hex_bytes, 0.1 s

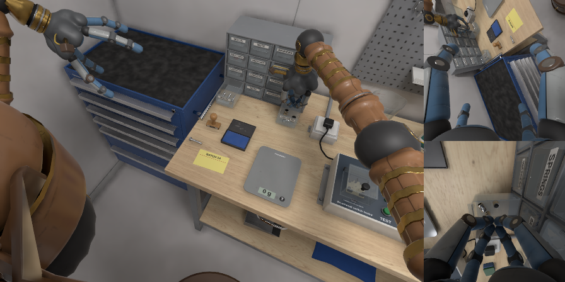R 346 680 714, 13 99 8, 93 -15 33, 12, tips 0 -15 179, 12 0 179, 0 17 179, -11 0 179. L -288 411 616, 63 73 25, -10 40 -91, 195, tips 0 110 179, 110 0 179, 0 -110 179, -110 0 179. Camera 1668, 0 80 60, 100 0 0

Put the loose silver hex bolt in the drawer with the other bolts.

800800800800800800FFF8008008008008008008007F3802800800800800800800800800800000800800800800800800800800800800800800
